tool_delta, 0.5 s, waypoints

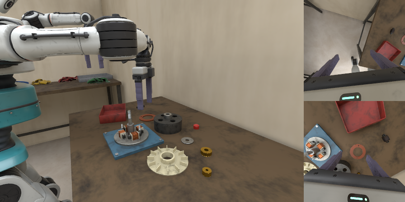R -40 212 672, -1 100 -1, 33 1 94, 98. L -351 53 969, 0 100 0, 78 0 -63, 128. Base. Camera 292, -1 29 96, 100 5 0

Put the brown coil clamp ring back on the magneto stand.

R498518554499499495500 L500500500500500500500 B500500500
